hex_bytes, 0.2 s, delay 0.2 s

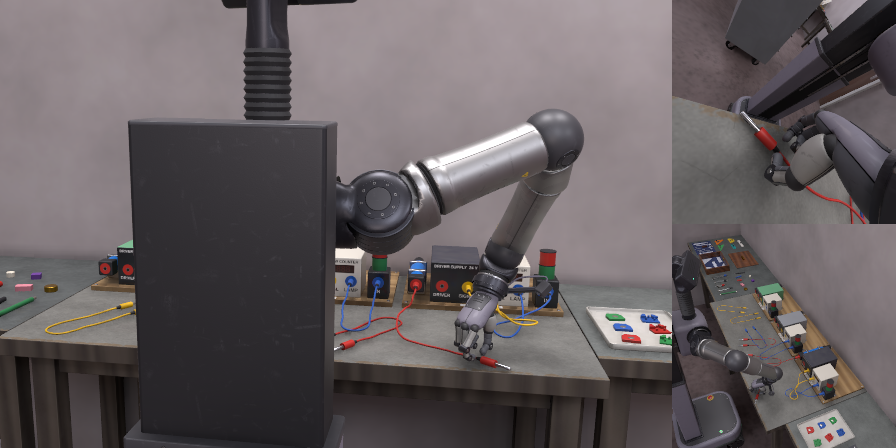R 254 462 1154, 2 100 2, -71 3 -71, 11, tips 14 23 90, 14 57 91, 6 37 62, -8 34 55. Base. Camera 469, 0 19 98, 100 -1 0

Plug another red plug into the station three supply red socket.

7FA7FF802800800800DB9800800800800800800800800800800800800800800800
